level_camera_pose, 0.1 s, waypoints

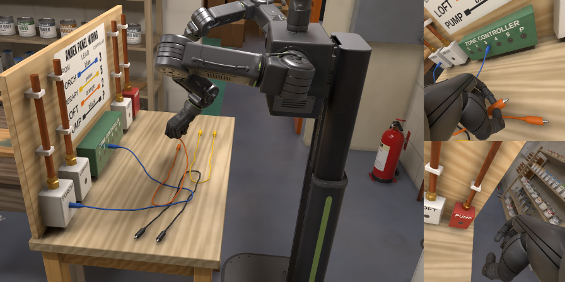R -118 493 1560, -7 99 -10, -81 0 58, 12, tips 14 22 90, 14 57 92, 5 36 62, -8 33 56, -18 33 50. L -95 663 1245, -2 98 18, 85 -7 51, 3, tips 15 -28 91, 15 -48 92, 5 -38 53, -8 -36 47, -19 -35 43. Base. Camera 735, 2 47 88, 100 -4 0
R471623640493599490419500558012t500500500i500500500m500500500r500500500l500500500 L476666561498598518585493551003t500500500i500500500m500500500r500500500l500500500 B500500500

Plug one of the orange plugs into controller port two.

R471623640493599490419500559012i500501500 L472660557498598519577489562000t503481489i504518487l500500501
